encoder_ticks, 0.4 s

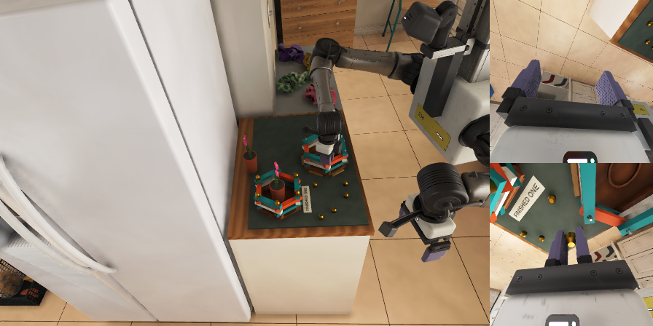R joints 109 16 -108 101 -74 74 -58, 477 0 144, 1 0 -100, -66 -75 -1, 16. L joints -12 121 23 97 122 -94 18, 429 475 347, 0 0 -100, 0 -100 0, 94. Torso joints 528. Base. Camera 778 808 1036, 1 -70 -71, -98 15 -15
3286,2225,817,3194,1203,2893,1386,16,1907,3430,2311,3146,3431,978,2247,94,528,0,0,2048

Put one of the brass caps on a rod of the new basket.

3298,2282,796,3262,1193,2880,1392,0,1907,3432,2312,3144,3432,977,2247,94,526,0,0,2048
